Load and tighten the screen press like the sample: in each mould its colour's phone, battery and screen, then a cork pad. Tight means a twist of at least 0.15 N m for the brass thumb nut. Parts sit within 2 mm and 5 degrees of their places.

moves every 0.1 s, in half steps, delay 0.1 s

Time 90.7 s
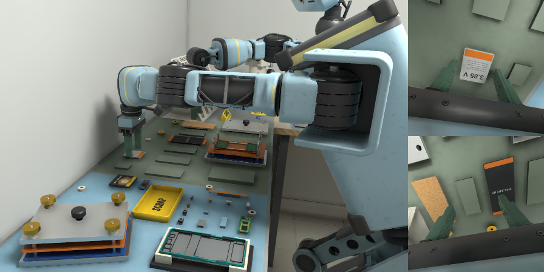C521 R496596558500600500480500402076e570531580 L445612506500600500480500402063e487543443

L500504500
L500502500500500500480
hold
hold
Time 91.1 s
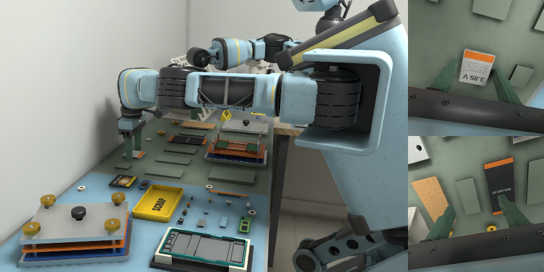C521 R496596558500600500480500402076e570531580 L445613506500600500480500402056e487543443

hold
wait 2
R498484499 L506468500
R498472499 L519442500
R501492498 L547442503
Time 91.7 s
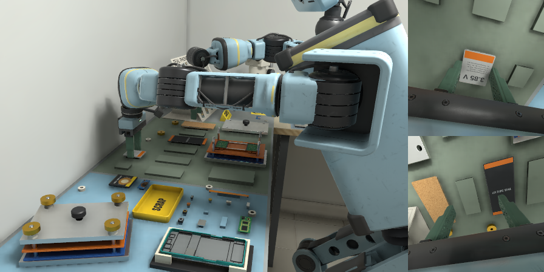C521 R496595558500600500480500402076e570531580 L446611506500600500479500402049e486542442

R502522501 L575458503
R501524503 L593466505
L602468504
L604468503e497460489
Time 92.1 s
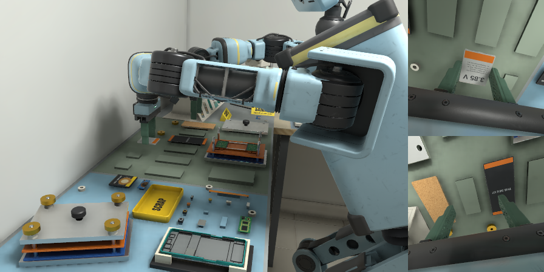C521 R496596558500600500480500402076e570532580 L460600507500600500479500402049e483533434

L604470505e503462499
L606470505
L605470507
L606478505
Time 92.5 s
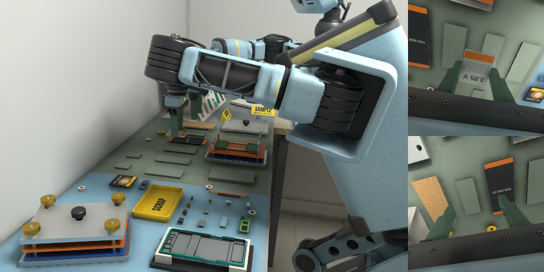C521 R496595558499600500480500402076e570532580 L483593508500600501480500402049e483525432

L608480506
L608486506
L607490508
L608496506e524482542
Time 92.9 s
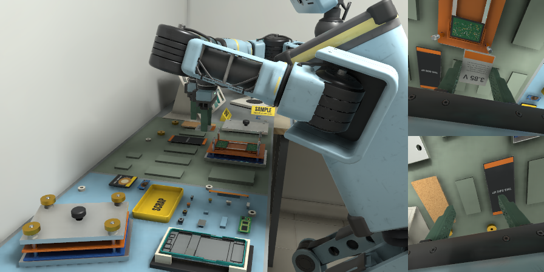C521 R496596558500600500480500402076e570532580 L507589510500600501480500402049e486521437

L604502505e527482545
L585516503
L562534504
L535548503
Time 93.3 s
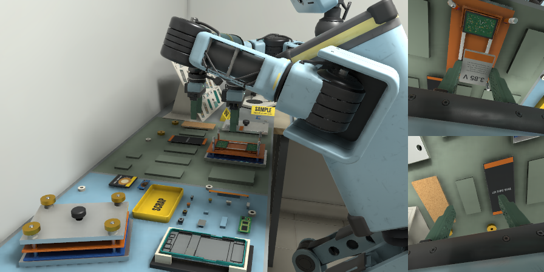C521 R497596558500600500480500402076e570532580 L530591511500600501480500402049e492519448

L514550502
L503536499
L498518499
hold
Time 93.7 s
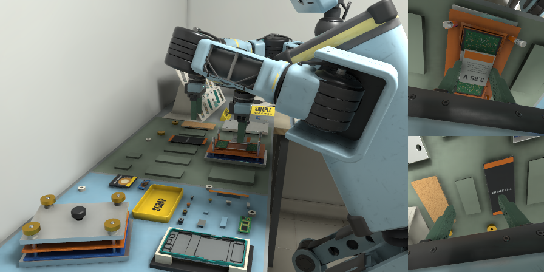C521 R496596558500600500480500402076e570532580 L534599511500600500479500402049e492523450

L500500500
hold
hold
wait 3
L489508503
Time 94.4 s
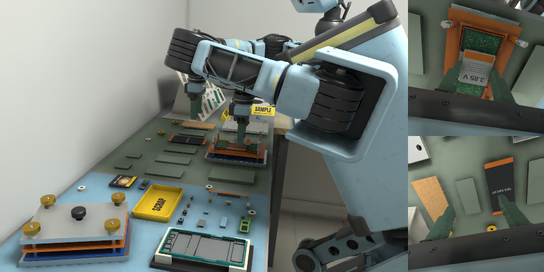C521 R496596558500600500480500402076e570532580 L533600511500600501479501402049e492524450

L479516506
L484518503
L494516500
L500510500
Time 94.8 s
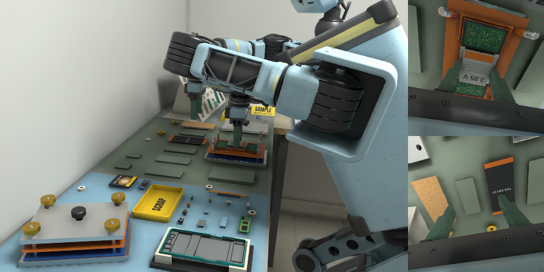C521 R496596558500600500480500402076e570532580 L530603512500600501479501402049e491525450

hold
L500500500
hold
L500500500500500500510
L500500500500500500506
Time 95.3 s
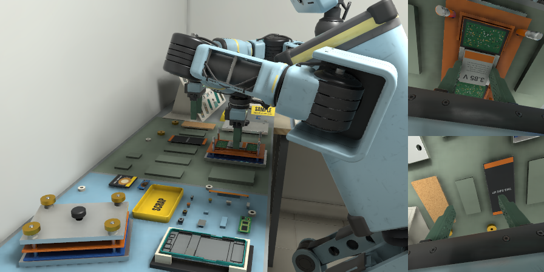C521 R496596558500600500480500402076e570532580 L530604512500600501479501402049e491526450

hold
hold
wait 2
R494516475500500500503 L496476492
R489532450 L492454480
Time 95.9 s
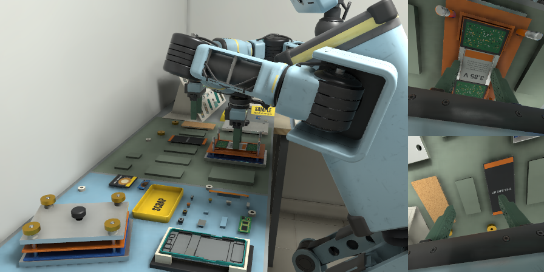C521 R496596558500600500480500402076e570532580 L530604512500600501479501402055e491526450

R486542439 L481462454
R488540441 L473482428e471476434
R489530456e476508477 L465494408e469480416
R493518477 L461496401
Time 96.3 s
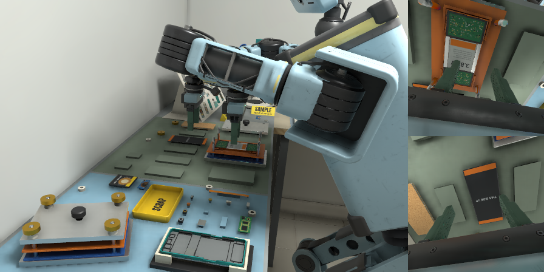C521 R494604546500600500480500402079e564536575 L527597502500600501479501402055e487521440

R497510491500498500500 L460496398
R501508498 L462498397
L462498397e487494386
L461498401e497492387
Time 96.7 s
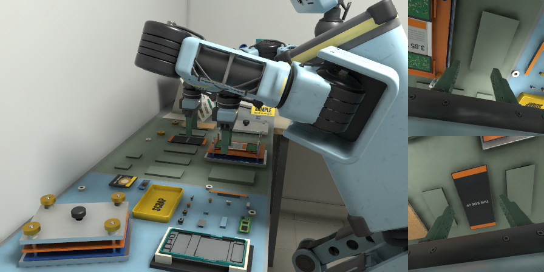C521 R493607543500600500481500402079e562537574 L517596477500600501479501402055e480519410

L465496413
L473496430
L484500459
hold
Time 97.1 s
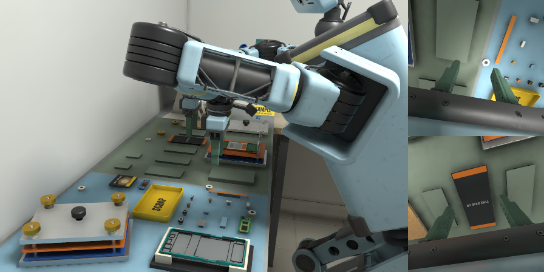C521 R493607543500600500481500402079e562537574 L511595461500600501479501402055e480519393

L500500500497500501500
R500500500
R500504500
R500524500
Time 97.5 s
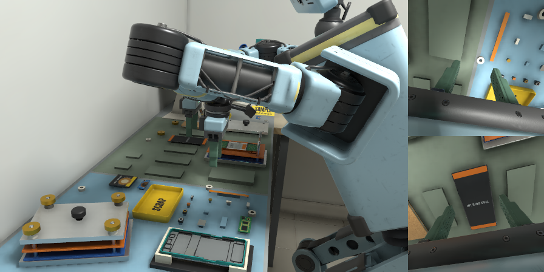C521 R493607543500600500481500402079e562537574 L510596459500600500479500402055e481519391

R500544500
R500540500
R500524500
R500510500500500500500
